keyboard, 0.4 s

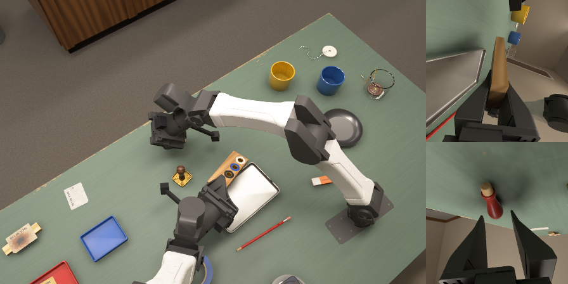R -114 954 487, -61 79 1, 13 11 -99, 43. L 35 892 341, 62 34 71, 20 -94 28, 18. Camera 982, 2 89 45, 100 -2 0

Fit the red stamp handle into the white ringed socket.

R> f7 x7 L> x10
